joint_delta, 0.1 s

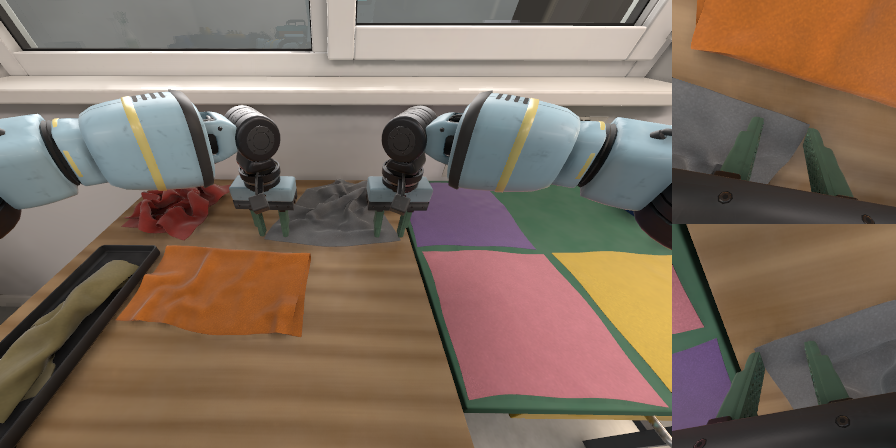R joints 138 22 -102 78 102 -84 55, 609 -115 803, 1 1 -100, 0 100 1, 40. L joints 139 23 -105 78 103 -84 51, 613 134 802, 0 1 -100, 3 100 1, 40. Torso joints 242. Base. Head 0 42. Camera 247 0 1148, 74 0 -67, 0 -100 0

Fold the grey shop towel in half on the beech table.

R498487503492499499500500 L498494503500499500500500 B500500500
